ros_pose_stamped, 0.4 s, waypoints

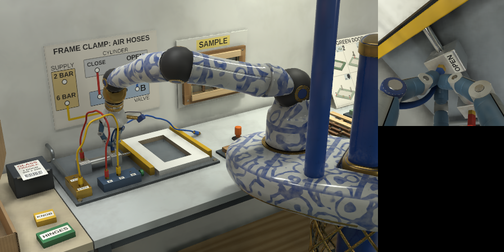R 647 92 890, 24 -15 -96, 3 99 -15, 0, tips 0 -10 146, 2 2 144, -10 6 147. Base. Camera -359 1292 1587, 47 -80 -38, -87 -50 -2
pose: {position: {x: 0.6472, y: 0.0917, z: 0.8896}, orientation: {x: 0.004, y: 0.990, z: -0.074, w: 0.121}}
gripper: {position: 0.0004}
thumb: {thumb_x: 0.0000, thumb_y: -0.0100, thumb_z: 0.1464}
index: {index_x: 0.0022, index_y: 0.0020, index_z: 0.1445}
middle: {middle_x: -0.0100, middle_y: 0.0060, middle_z: 0.1470}
base: {forward: 0.0000, left: 0.0000, turn_left: 0.000}

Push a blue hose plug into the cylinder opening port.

pose: {position: {x: 0.6475, y: 0.0919, z: 0.8918}, orientation: {x: 0.004, y: 0.990, z: -0.075, w: 0.121}}
gripper: {position: 0.0000}
thumb: {thumb_x: 0.0000, thumb_y: -0.0036, thumb_z: 0.1430}
index: {index_x: -0.0027, index_y: -0.0016, index_z: 0.1407}
middle: {middle_x: -0.0002, middle_y: 0.0000, middle_z: 0.1410}
